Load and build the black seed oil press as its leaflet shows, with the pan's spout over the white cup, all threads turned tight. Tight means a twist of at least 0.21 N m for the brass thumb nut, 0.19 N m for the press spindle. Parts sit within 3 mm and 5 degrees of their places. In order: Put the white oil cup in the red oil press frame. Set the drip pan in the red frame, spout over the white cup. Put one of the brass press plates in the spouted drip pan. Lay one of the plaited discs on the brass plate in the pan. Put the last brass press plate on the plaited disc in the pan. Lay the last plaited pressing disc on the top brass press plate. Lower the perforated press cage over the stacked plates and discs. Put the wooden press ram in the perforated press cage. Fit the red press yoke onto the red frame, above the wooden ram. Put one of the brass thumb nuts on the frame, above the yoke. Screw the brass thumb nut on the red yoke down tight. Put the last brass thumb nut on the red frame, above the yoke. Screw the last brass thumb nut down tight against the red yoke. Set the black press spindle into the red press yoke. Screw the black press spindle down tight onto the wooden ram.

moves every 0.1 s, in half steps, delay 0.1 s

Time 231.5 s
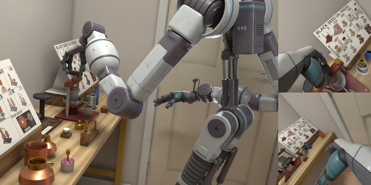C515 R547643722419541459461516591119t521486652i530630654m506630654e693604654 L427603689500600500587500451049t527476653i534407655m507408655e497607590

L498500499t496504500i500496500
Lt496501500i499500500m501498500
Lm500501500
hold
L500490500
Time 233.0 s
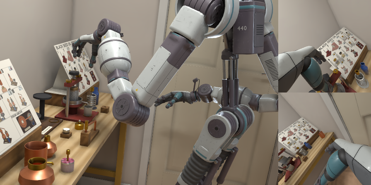C515 R547643722419541458461516591119t521486652i530630654m506630654e693604654 L440585693477595521574531440090t521498654i533387655m509387655e504611581

L587478538499530509500
L578482534501526506500
L564486530502520504500
L543494522503512502500
L524500515502508501500
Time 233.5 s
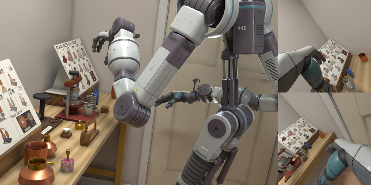C515 R547643722419541458461516591119t521486652i530630654m506630654e693604654 L459580702475593527556537426091t521498653i533387655m509387655e505611580

L510504506
hold
hold
hold
hold
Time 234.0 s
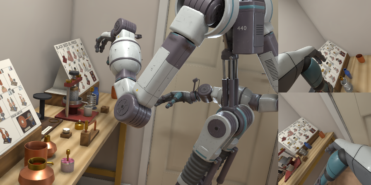C515 R547643722419541458461516591119t521486652i530630654m506630654e693604654 L461580704475593528554538424091t521498653i533387655m509387655e505611580

hold
hold
hold
hold
hold
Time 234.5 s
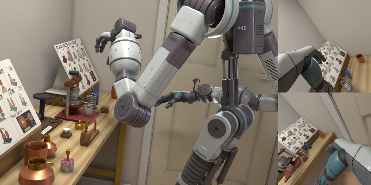C515 R547643722419541458461516591119t521486652i530630654m506630654e693604654 L461580704475593528554537424091t521498653i533387655m509387655e505611580

done
